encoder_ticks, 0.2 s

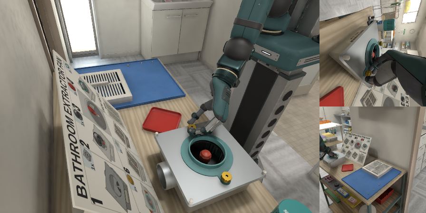R joints -28 35 124 -30 -58, 554 243 102, 61 -25 -75, 32 95 -6, 18, tips 15 29 125, 21 63 126, 4 61 125. Torso joints 713. Base. Camera 837 544 496, -38 -67 -64, -89 45 5
1725,2449,3456,1711,1383,18,15,29,125,21,63,126,4,61,125,713,0,0,2048

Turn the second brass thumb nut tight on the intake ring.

1728,2447,3449,1732,1408,13,16,33,124,21,59,125,4,62,125,713,0,0,2048
